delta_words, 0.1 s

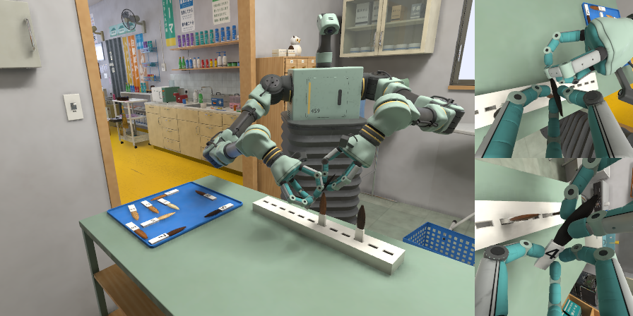R 198 347 718, 63 61 -48, -9 -55 -83, 21, tips 0 -24 133, 12 10 131, -12 10 131. L 242 308 742, -59 80 5, -73 -56 40, 14, tips 0 15 147, 13 -8 147, -13 -7 147. Base. Camera 487, -1 29 96, 100 3 0

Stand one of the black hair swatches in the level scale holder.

R right 0 close 15t500507497i498493497m501496499 L left 5 down 5 near 2 tipaway 0 close 10t500494500i495503500m505503500 B500500500
